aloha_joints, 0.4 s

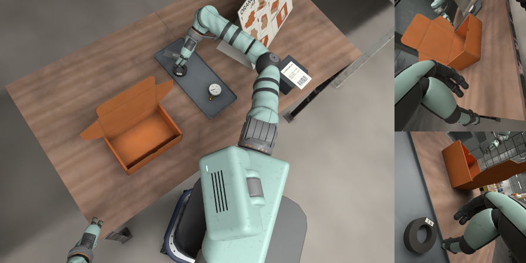R joints 6 80 13 78 156 -103 -71, 428 -512 87, 30 10 -95, 6 99 12, 36, tips 13 10 104, 18 58 105, 3 59 105. L joints 65 91 -55 125 129 -45 -39, 443 188 133, 23 -15 -96, -8 98 -17, 36, tips 10 -4 104, 20 -54 105, 4 -50 106. Torso joints 179. Base. Camera 240 163 1179, 2 -36 -93, -93 -35 12
[1.142, 1.588, -0.955, 2.186, 2.257, -0.785, -0.674, 0.45, 0.010, -0.004, 0.104, 0.020, -0.054, 0.105, 0.004, -0.050, 0.106, 0.109, 1.391, 0.220, 1.362, 2.730, -1.801, -1.244, 0.45, 0.013, 0.010, 0.104, 0.018, 0.058, 0.105, 0.003, 0.059, 0.105, 0.179, 0.000, 0.000, 0.000]

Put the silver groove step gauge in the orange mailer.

[1.143, 1.596, -0.951, 2.194, 2.260, -0.783, -0.674, 1.00, 0.013, 0.010, 0.104, 0.018, -0.088, 0.105, 0.004, -0.090, 0.106, 0.744, 1.312, -0.187, 0.773, 2.693, -2.233, -1.245, 0.78, 0.013, 0.001, 0.105, 0.017, 0.077, 0.105, 0.003, 0.077, 0.105, 0.177, 0.000, 0.000, 0.000]
